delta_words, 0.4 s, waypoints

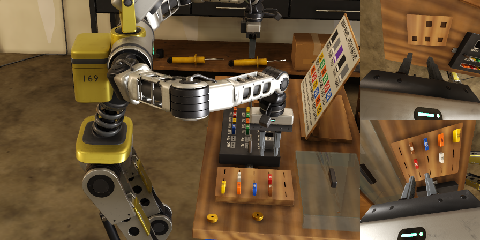R 238 799 1372, 0 100 1, -99 0 11, 26. L 257 745 1986, 0 100 0, -11 0 -99, 39. Base. Camera 913, 0 46 89, 100 0 0

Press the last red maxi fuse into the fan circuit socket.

R right 6 down 42 near 19 tipaway 0 L right 0 B500500500
